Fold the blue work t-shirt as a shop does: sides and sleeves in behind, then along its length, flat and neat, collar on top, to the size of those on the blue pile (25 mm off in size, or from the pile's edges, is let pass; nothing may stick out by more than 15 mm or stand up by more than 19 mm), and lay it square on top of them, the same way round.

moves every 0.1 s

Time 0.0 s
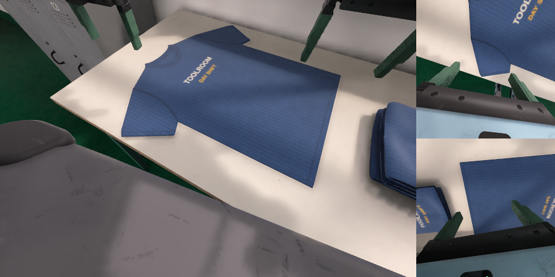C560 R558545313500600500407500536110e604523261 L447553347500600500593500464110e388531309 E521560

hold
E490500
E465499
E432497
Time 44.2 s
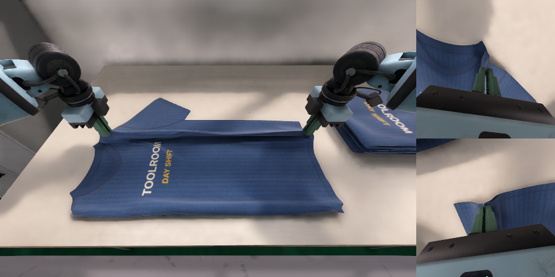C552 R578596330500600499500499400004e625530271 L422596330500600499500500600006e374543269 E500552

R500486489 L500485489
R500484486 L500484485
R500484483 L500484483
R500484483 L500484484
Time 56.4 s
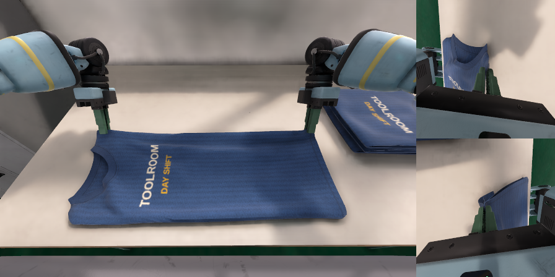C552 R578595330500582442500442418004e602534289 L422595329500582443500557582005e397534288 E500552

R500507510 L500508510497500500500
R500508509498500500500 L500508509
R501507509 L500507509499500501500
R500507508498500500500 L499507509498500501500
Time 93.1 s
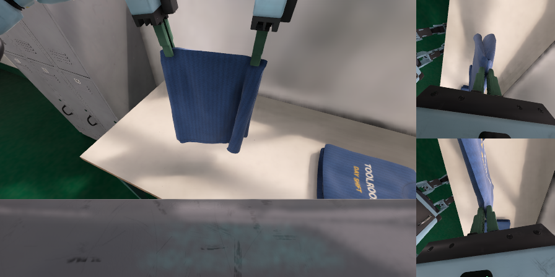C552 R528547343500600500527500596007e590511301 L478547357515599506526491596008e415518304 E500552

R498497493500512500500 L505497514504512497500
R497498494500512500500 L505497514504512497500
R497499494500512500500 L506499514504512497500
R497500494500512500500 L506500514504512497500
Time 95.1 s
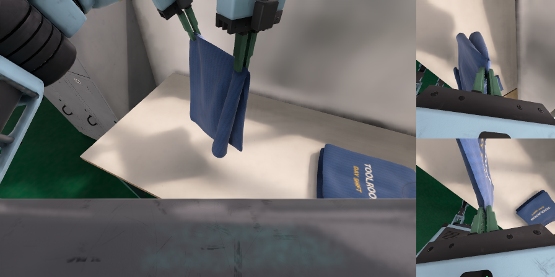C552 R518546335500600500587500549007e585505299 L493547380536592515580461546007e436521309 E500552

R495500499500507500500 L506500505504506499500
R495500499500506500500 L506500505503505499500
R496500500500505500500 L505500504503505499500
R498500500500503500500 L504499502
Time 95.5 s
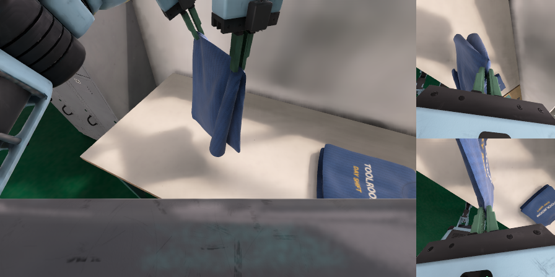C552 R516547335500600500591500541007e584504299 L495547382539591516583458537007e440521309 E500552

hold
hold
hold
hold
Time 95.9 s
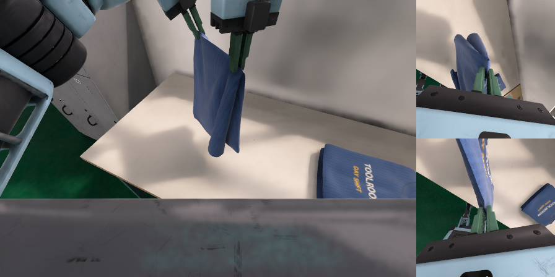C552 R516547335500600500592500540007e584504299 L496547382539591516583458536007e440521309 E500552

hold
hold
hold
hold
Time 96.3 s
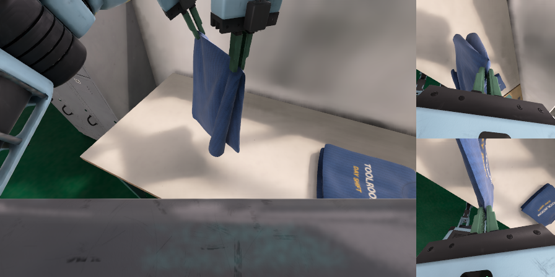C552 R516547335500600500592500540007e584504299 L495547382539591516583458536007e440521309 E500552

hold
hold
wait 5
B500499499
B501497496
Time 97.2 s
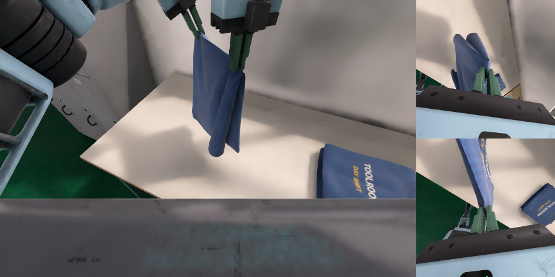C552 R516547335500600500592500540007e584504299 L496547382539591516583458536007e440521309 E500552

B501493491
B501489487
B502486484
B502483481
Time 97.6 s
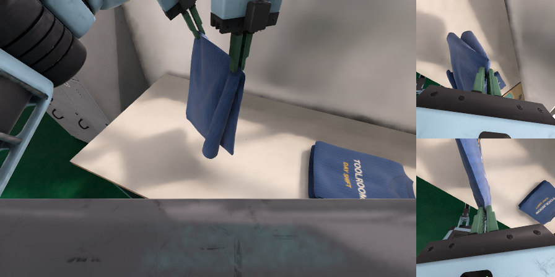C552 R516547335500600500592500540007e582504300 L496547383539591516583458536007e438521308 E500552

B503480478
B503478474
B503475471
L501500500 B503472468
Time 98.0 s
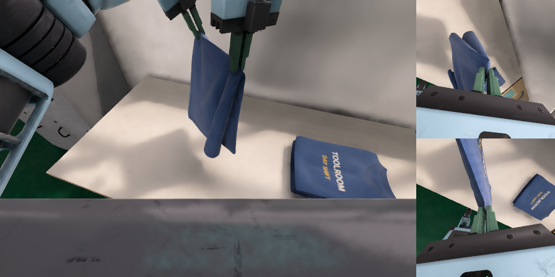C552 R516547335500600500592500540007e582504300 L496547382539591516583458536007e438521308 E500552

B503470466
B504468463
B504466461
B504465460
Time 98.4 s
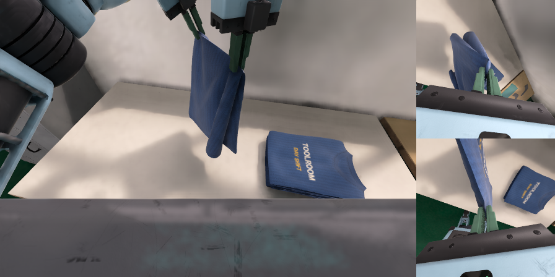C552 R516547335500600500592500540007e581504300 L496547383539591516583458536007e437521307 E500552

B504463458
B504462456
B504461455
B504461455
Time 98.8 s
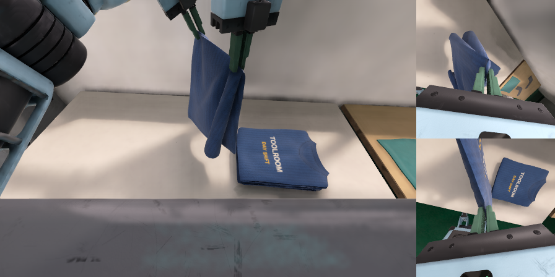C552 R516547335500600500592500540007e584504299 L495547382539591516583458536007e440521308 E500552

B504460455
B504460455
B504461455
B504462455
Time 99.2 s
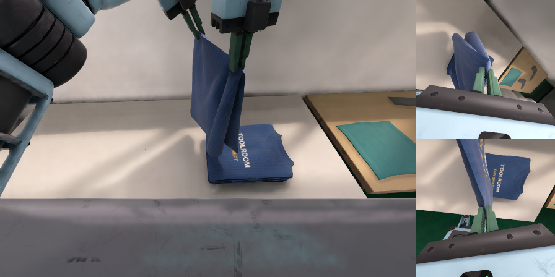C552 R516547335500600500592501540007e580504300 L495547382539591516583458536007e436521307 E500552

B504462456
B504463458
B504464460
B504466461
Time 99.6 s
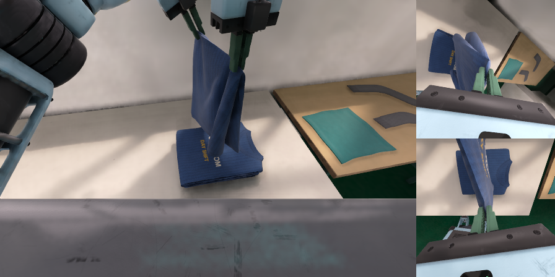C552 R516547335500600500592501540006e581504300 L495547383539591516583458536007e437521307 E500552

B504468463
B504471465
B503473468
B503475471
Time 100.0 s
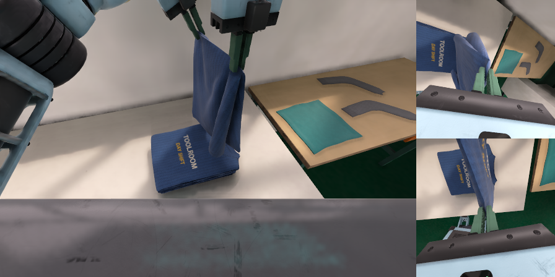C552 R516547335500600500592501540006e581504300 L495547382539591516583458536007e438521308 E500552

B503477475
B503480478
B502483481
B502486484
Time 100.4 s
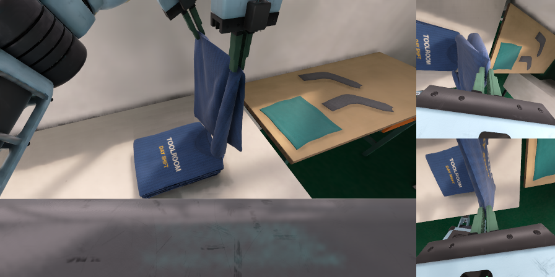C552 R516547335499600500592501540006e583504299 L495547382539591516583458536007e440521308 E500552

B501490487
B501493491
B501496496
hold
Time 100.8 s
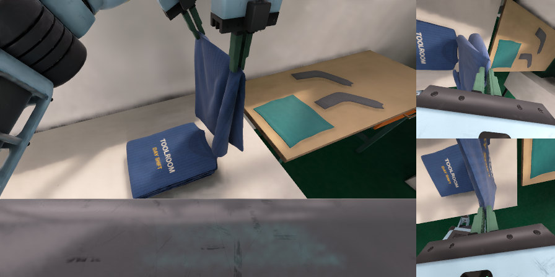C552 R516547335500600500592501540006e583504299 L495547383539591516583458536007e440521309 E500552

hold
hold
hold
hold
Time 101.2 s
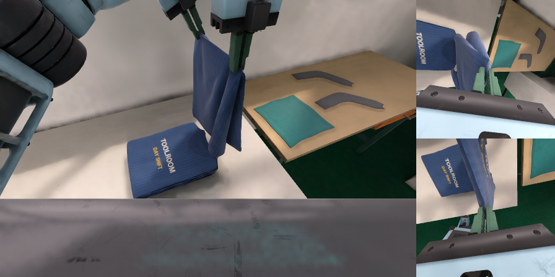C552 R516547335500600500592500540006e584504299 L495547383539591516583458536007e440521309 E500552

hold
hold
hold
hold
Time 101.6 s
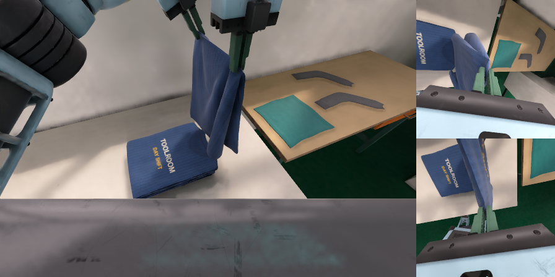C552 R516547335500600500592500540006e584504299 L495547383539591516583458536007e440521309 E500552

hold
hold
hold
hold
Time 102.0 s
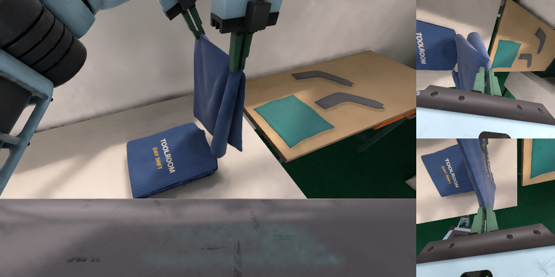C552 R516547335500600500592500540006e584504299 L495547383539591516583458536007e440521309 E500552

hold
hold
hold
hold
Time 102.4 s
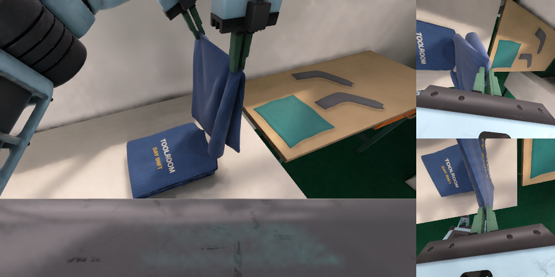C552 R516547335500600500592500540006e584504299 L495547383539591516583458536007e440521309 E500552

hold
hold
hold
hold
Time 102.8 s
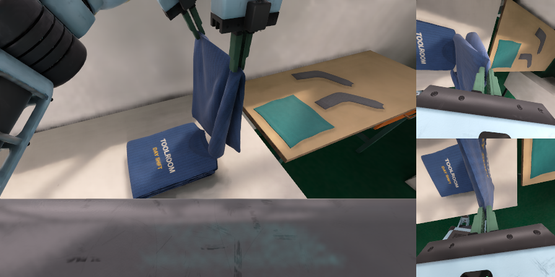C552 R516547335500600500592500540006e584504299 L495547383539591516583458536007e440521309 E500552

hold
hold
hold
hold
hold
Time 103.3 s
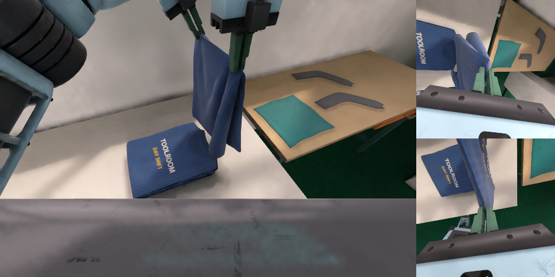C552 R516547335500600500592500540006e584504299 L495547383539591516583458536007e440521309 E500552

hold
hold
hold
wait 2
R500507501500501500500 L500507502
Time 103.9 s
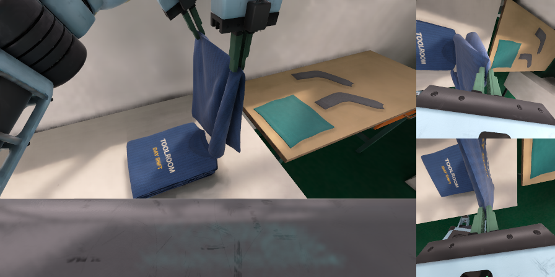C552 R516547335500600500592500540006e584504299 L495547383539591516583458536007e440521309 E500552

R500514503 L501514504501501499500
R500518504500501500500 L501518505501501498500
R500517504 L501516505501501498500
R500517503500501500500 L501517503501501499500
